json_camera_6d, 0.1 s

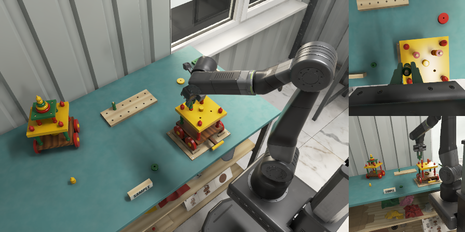R 68 -57 1191, -17 47 86, 79 -46 41, 18. Base. Camera 1131, 0 -65 -76
{"arm": {"position": [0.068, -0.057, 1.191], "rotation": [-0.586, -0.754, 0.297, 0.792, -0.456, 0.406], "gripper": 0.018}, "base": [0.000, 0.000, 0.000]}

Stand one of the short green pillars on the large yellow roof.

{"arm": {"position": [0.108, -0.040, 1.194], "rotation": [-0.587, -0.751, 0.303, 0.793, -0.458, 0.401], "gripper": 0.010}, "base": [0.000, 0.000, 0.000]}
